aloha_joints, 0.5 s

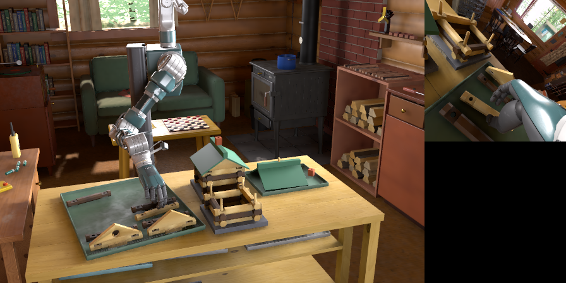R joints -43 13 88 97 53 -66 -13, -31 -663 50, 1 0 -100, 47 -88 0, 27, tips 15 26 125, 23 68 126, 6 67 126, -10 40 66, -22 39 60. Torso joints 731. Base. Camera 9 -2160 810, 10 94 -34, 99 -11 -2
[-0.742, 0.231, 1.533, 1.688, 0.923, -1.160, -0.231, 0.28, 0.015, 0.026, 0.125, 0.023, 0.068, 0.126, 0.006, 0.067, 0.126, -0.010, 0.040, 0.066, -0.022, 0.039, 0.060, 0.731, 0.000, 0.000, 0.000]

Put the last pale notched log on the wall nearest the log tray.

[-0.719, 0.221, 1.503, 1.638, 0.920, -1.109, -0.281, 0.28, 0.015, 0.027, 0.125, 0.023, 0.067, 0.126, 0.006, 0.067, 0.126, -0.010, 0.040, 0.066, -0.021, 0.039, 0.060, 0.731, 0.000, 0.000, 0.000]
